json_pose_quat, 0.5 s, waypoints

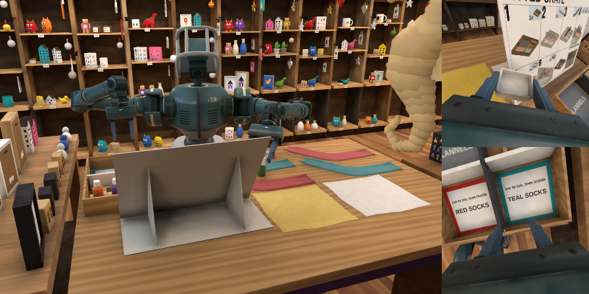R 382 -294 140, 25 7 -97, 26 -97 0, 55. L 685 193 159, 77 -38 -51, -44 -90 0, 64. Base. Camera 1728 24 560, -94 5 -33, 5 100 -1
{"right": {"position": [0.382, -0.294, 0.140], "rotation": [0.018, -0.983, -0.130, -0.129], "gripper": 0.055}, "left": {"position": [0.685, 0.193, 0.159], "rotation": [0.112, 0.848, -0.194, 0.481], "gripper": 0.064}, "base": [0.000, 0.000, 0.000]}

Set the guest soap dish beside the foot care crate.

{"left": {"position": [0.695, 0.130, 0.159], "rotation": [0.137, 0.837, -0.237, 0.474], "gripper": 0.059}, "base": [0.006, -0.007, 0.096]}
